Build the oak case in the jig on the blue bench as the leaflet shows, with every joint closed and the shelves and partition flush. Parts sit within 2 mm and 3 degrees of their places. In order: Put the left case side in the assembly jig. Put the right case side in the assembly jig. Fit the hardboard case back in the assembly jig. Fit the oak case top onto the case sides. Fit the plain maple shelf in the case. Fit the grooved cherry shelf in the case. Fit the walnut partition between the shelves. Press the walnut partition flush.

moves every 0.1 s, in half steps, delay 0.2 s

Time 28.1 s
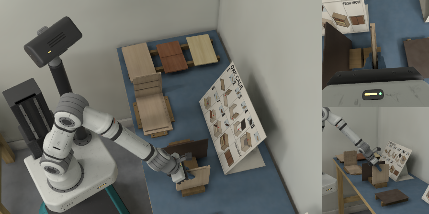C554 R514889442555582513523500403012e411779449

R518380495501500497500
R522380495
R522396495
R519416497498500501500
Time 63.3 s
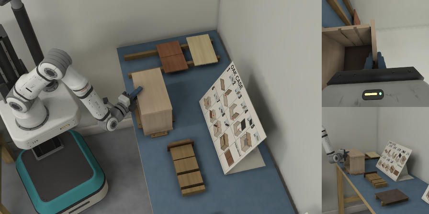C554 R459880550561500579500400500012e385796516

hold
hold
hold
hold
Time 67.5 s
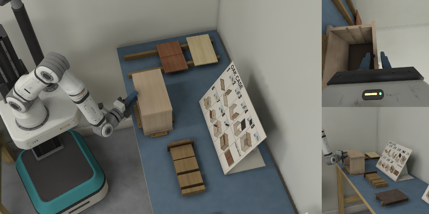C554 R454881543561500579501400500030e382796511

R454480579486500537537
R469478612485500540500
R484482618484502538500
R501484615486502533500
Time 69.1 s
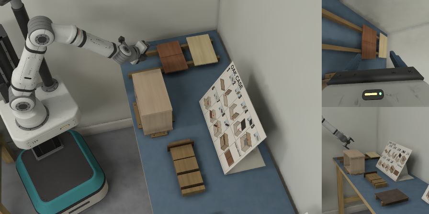C554 R472875606551559562558423526086e370785550

R603540560499510498500
R599548558503510496500
R597558557505510497500
R594564556506512499500
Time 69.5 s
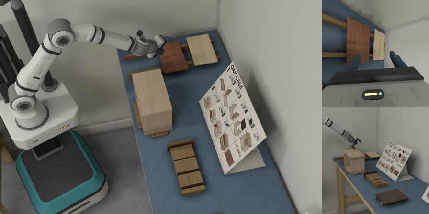C554 R493881619555561558559423525086e385797559

R588564555508512498500
R574558549507510496500
R559550539507506496500
R541536526505504497500
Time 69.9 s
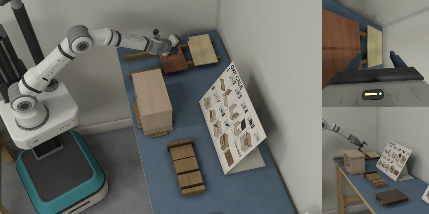C554 R511893631559558555560422517086e400815567

R527526517
R515516510502502499500
R510510506
hold
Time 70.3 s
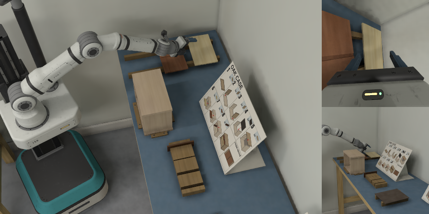C554 R520901637562555555560421512086e406828572

R503502501
hold
hold
R507512510
R518524520
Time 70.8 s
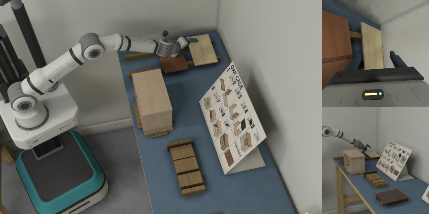C554 R521902638563555555560420512086e407830572

R525532525
R527526524
R526522523
R526522523501502497500
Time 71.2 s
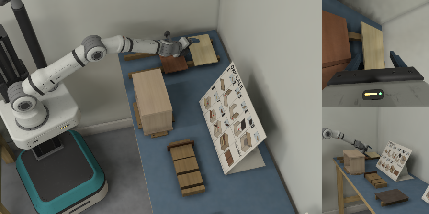C554 R524906641562555555560421512086e409837574

R524516519501502493500
R522506515502500487500
R520498512504500482500
R521496509507500478500
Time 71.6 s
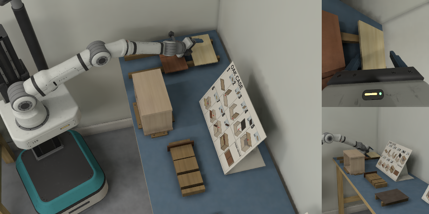C554 R529911645564554555558419511086e412848577

R525494509506500477500
R527492508504500478500
R527488508502500483500
R523484508502500487500
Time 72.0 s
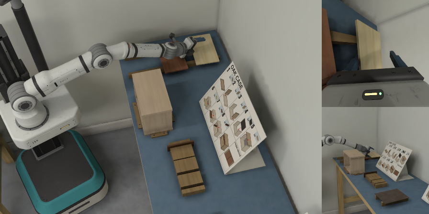C554 R534910647570543557547412509086e413853578

R516484505502500492500
R511488503
hold
hold
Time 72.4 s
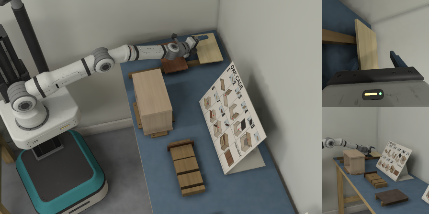C554 R538908649574536557538408508086e414860578

hold
R500498500500500500460
R500500500500500500460
R500500500500500500460
R500500500500500500460
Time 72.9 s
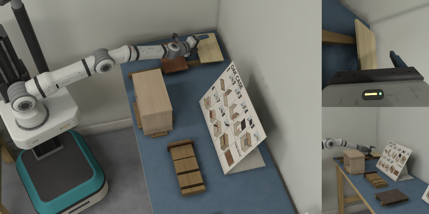C554 R539907649574535557538408507086e414861578

R500498500500500500460
R498500501500500500460
R498500501500500500460
R500498500500500500460
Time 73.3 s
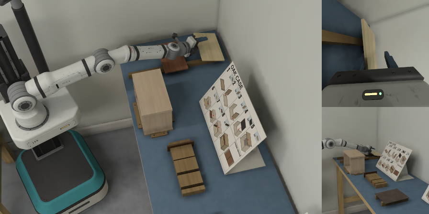C554 R539907649574535557538408507054e414861578

R500498500
hold
hold
hold
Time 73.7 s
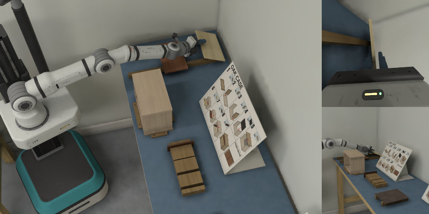C554 R539907649574535557538408507013e414861578

hold
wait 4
R502496499
hold
R500498500
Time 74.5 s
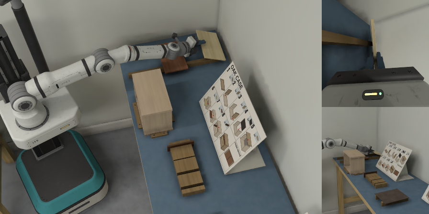C554 R539907649574535557538408507008e414861578

hold
R498496501
R495480498
R487458498
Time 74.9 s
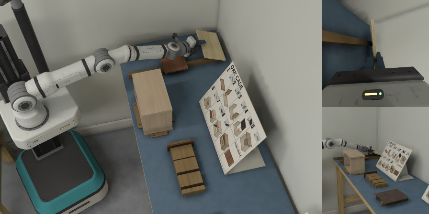C554 R539907649574535557538408507008e414861578

R477432494
R464418492500498500500
R448428487502496499500
R434452483502494499500
